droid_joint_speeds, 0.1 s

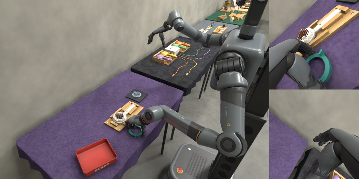R joints 42 50 -28 124 43 -98 54, 572 -166 335, 0 0 -100, 100 0 0, 96, tips 17 -13 122, 29 106 124, 6 107 125, -18 107 121. L joints -28 43 -8 122 22 -48 21, 415 355 19, 1 0 -100, -100 5 -1, 80, tips 17 1 124, 28 -95 125, 6 -96 125, -14 -43 56. Torso joints 676. Camera 55 984 825, 42 -70 -58, -85 -53 2

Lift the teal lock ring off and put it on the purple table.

[0.00, 0.00, 0.00, 0.00, 0.00, 0.00, 0.00, 0.00, 0.000, 0.000, 0.000, 0.000, 0.000, 0.000, 0.000, 0.000, 0.000, 0.000, 0.000, 0.000, 0.00, 0.00, 0.00, 0.00, 0.00, 0.00, 0.00, 0.31, -0.005, 0.055, -0.005, 0.000, -0.031, -0.005, 0.000, -0.030, 0.000, 0.000, 0.000, 0.000, 0.000]
